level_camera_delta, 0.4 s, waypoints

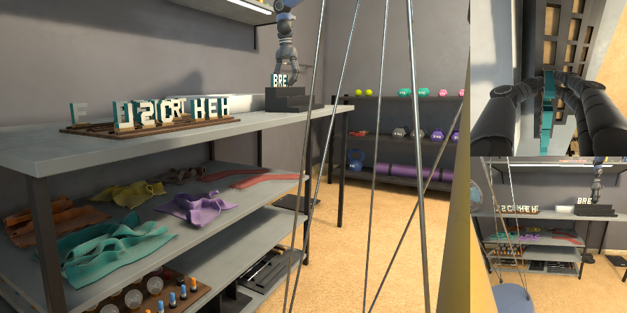R 264 -34 1616, 6 100 -1, 86 -6 -51, 11, tips 0 -18 176, 15 16 178, -15 15 178. Base. Camera 906, 0 21 98, 100 2 0

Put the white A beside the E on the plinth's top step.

R500500500500500500502t500498500i500502500m500502500 B500500500
